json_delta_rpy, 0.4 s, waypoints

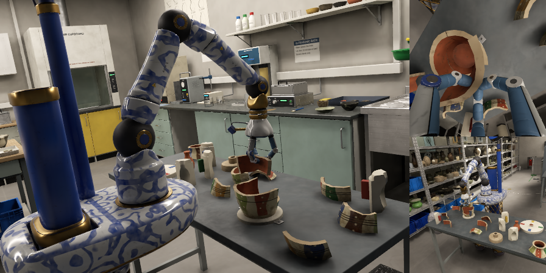R 468 -38 163, -8 -1 -100, 96 27 -8, 6, tips 0 -19 131, 6 4 130, -6 4 130. Base. Camera -279 -873 499, 53 82 -20, 82 -56 -13

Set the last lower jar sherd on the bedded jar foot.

{"arm": {"position": {"x": 41.2, "y": -51.9, "z": -39.6}, "rotation": {"roll": -2.1, "pitch": 5.2, "yaw": -29.4}, "grip": 0.00, "thumb": {"thumb_x": 0.0, "thumb_y": 11.0, "thumb_z": -7.0}, "index": {"index_x": -11.0, "index_y": -7.0, "index_z": -10.0}, "middle": {"middle_x": 12.0, "middle_y": -8.0, "middle_z": -11.0}}}
